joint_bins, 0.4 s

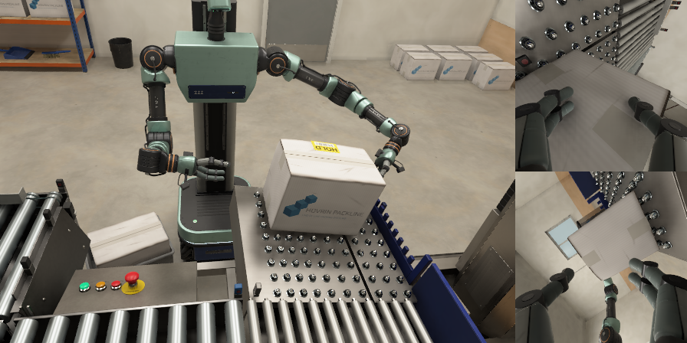R joints 25 -1 95 79 -94 149, 528 -2 885, 2 98 -19, -50 -15 -85, 79, tips 0 -48 146, 12 48 147, -12 48 147. L joints 3 68 62 -48 70 -61, 524 550 798, 63 -63 -46, 61 3 79, 79, tips 0 48 145, 12 -47 147, -12 -48 147. Torso joints 531. Camera 1452 -63 1613, -77 15 -62, 14 99 7

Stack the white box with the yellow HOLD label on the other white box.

128 128 128 128 128 128 160 128 128 128 128 128 128 128 128 128 124 123 148 136 132 133 160 128 128 128 128 128 128 128 128 127 128
